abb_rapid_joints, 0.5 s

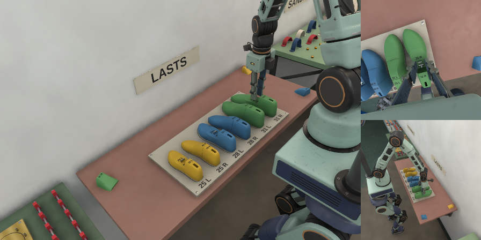R joints 24 28 -4 124 5 28 -30, 379 -181 82, 1 0 -100, -3 -100 0, 27. Torso joints 376. Base. Camera -107 615 724, 60 -48 -64, -68 -73 -10
MoveAbsJ [23.6,27.7,-4.5,124.2,4.7,28.1,-30.1], vmax, fine, tool0;
g_MoveTo 26.6;
Set_torso [376.3];
Set_base [0.0,0.0,0.0];

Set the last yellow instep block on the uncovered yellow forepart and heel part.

MoveAbsJ [28.7,35.0,-3.8,106.9,5.6,36.5,-34.2], vmax, fine, tool0;
g_MoveTo 49.6;
Set_base [-0.1,-0.2,0.0];
